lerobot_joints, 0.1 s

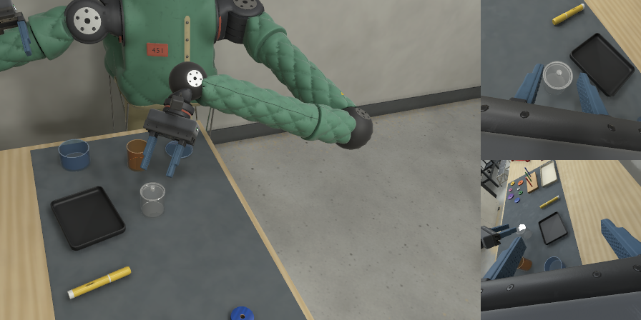R joints 26 71 27 142 79 -90 -133, 516 -427 285, 86 17 -48, 9 -98 -17, 110. L joints 78 24 -66 121 -134 83 56, 717 -123 111, 65 -42 -63, -54 -84 0, 50. Torso joints 458. Camera 1493 -227 818, -71 27 -65, 26 96 11
{"right_j1.pos": 25.5, "right_j2.pos": 70.7, "right_j3.pos": 26.5, "right_j4.pos": 142.1, "right_j5.pos": 79.3, "right_j6.pos": -89.7, "right_j7.pos": -132.6, "right_grip.pos": 100, "left_j1.pos": 78.1, "left_j2.pos": 24.4, "left_j3.pos": -66.4, "left_j4.pos": 120.6, "left_j5.pos": -133.6, "left_j6.pos": 83.1, "left_j7.pos": 55.5, "left_grip.pos": 45, "t1.pos": 457.6}

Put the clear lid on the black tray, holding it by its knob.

{"right_j1.pos": 25.5, "right_j2.pos": 70.7, "right_j3.pos": 26.5, "right_j4.pos": 142.1, "right_j5.pos": 79.3, "right_j6.pos": -89.7, "right_j7.pos": -132.6, "right_grip.pos": 100, "left_j1.pos": 77.9, "left_j2.pos": 24.3, "left_j3.pos": -66.7, "left_j4.pos": 120.4, "left_j5.pos": -134.1, "left_j6.pos": 82.8, "left_j7.pos": 55.5, "left_grip.pos": 45, "t1.pos": 457.5}
